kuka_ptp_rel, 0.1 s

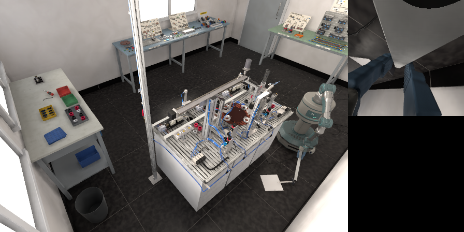R joints -16 116 79 7 -50 3, 450 100 153, 56 7 -82, -13 99 0, 30. Torso joints 16. Base. Camera 2556 -487 2240, -62 -40 -68, -54 84 0

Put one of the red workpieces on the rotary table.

PTP_REL {A1 0.00, A2 0.21, A3 -0.37, A4 0.01, A5 0.15, A6 -0.02}
GRIP(12.4)
